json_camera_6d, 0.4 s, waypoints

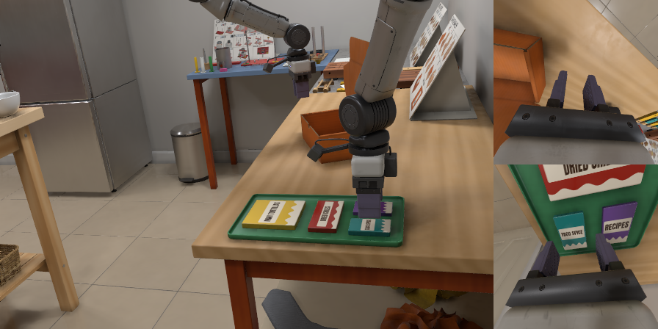R 229 70 910, 12 93 35, 28 -37 88, 62. L 171 -224 1532, 13 93 35, -10 -34 94, 30. Base. Camera 469, -12 -93 -35
{"right": {"position": [0.229, 0.070, 0.910], "rotation": [-0.951, 0.009, 0.309, 0.284, -0.373, 0.884], "gripper": 0.062}, "left": {"position": [0.171, -0.224, 1.532], "rotation": [-0.987, 0.152, -0.049, -0.098, -0.338, 0.936], "gripper": 0.030}, "base": [0.000, 0.000, 0.000]}

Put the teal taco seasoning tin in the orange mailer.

{"right": {"position": [0.233, 0.112, 0.920], "rotation": [-0.948, 0.006, 0.317, 0.292, -0.373, 0.881], "gripper": 0.062}, "left": {"position": [0.171, -0.224, 1.532], "rotation": [-0.987, 0.152, -0.049, -0.098, -0.338, 0.936], "gripper": 0.030}, "base": [0.000, 0.000, 0.000]}
